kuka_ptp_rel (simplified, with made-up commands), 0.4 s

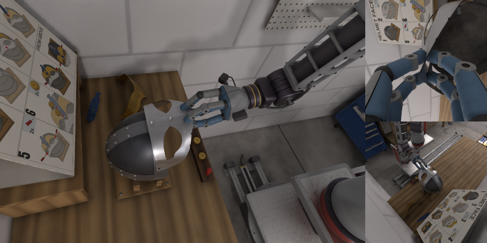R joints 62 27 140 114 69 11, 666 -311 266, 97 -1 -26, -26 0 -97, 0, tips 19 -5 145, 18 6 146, -18 6 146, -18 -6 146. Torso joints 452. Base. Camera 821 -40 702, -26 -49 -83, -95 26 15

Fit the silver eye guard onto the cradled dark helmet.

PTP_REL {A1 -0.01, A2 1.25, A3 -0.02, A4 0.42, A5 0.52, A6 -1.20}
